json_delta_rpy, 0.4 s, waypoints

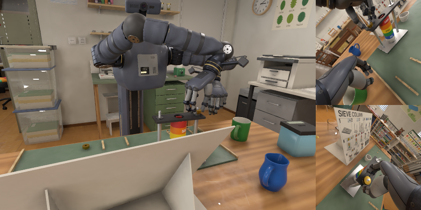R 560 -54 205, 0 0 -100, -6 -100 0, 27, tips 15 26 124, 24 68 125, 6 68 124, -10 43 56, -22 42 51. L 473 127 140, 0 0 -100, -86 52 0, 11, tips 15 -34 124, 24 -60 126, 6 -60 126, -10 -40 66, -21 -39 59. Base. Camera 977 -500 411, -79 53 -31, 55 84 2

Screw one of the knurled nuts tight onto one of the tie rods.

{"right": {"position": {"x": 0.6, "y": -0.5, "z": 0.6}, "rotation": {"roll": 0.1, "pitch": -0.1, "yaw": 40.4}, "grip": 0.31, "thumb": {"thumb_x": 0.0, "thumb_y": -1.0, "thumb_z": 0.0}, "index": {"index_x": -0.1, "index_y": 0.5, "index_z": 0.0}, "middle": {"middle_x": 0.0, "middle_y": 0.9, "middle_z": 1.0}, "ring": {"ring_x": 0.1, "ring_y": -3.8, "ring_z": 5.7}, "little": {"little_x": 0.8, "little_y": -3.0, "little_z": 5.3}}, "left": {"position": {"x": -0.3, "y": -0.3, "z": -0.1}, "thumb": {"thumb_x": 0.1, "thumb_y": -0.6, "thumb_z": 0.1}, "middle": {"middle_x": 0.0, "middle_y": -0.1, "middle_z": 0.0}, "ring": {"ring_x": -0.1, "ring_y": 0.0, "ring_z": 0.1}, "little": {"little_x": 0.2, "little_y": 0.0, "little_z": 0.0}}, "base": {"forward": 0.1, "left": 0.0, "turn_left": 0.0}}
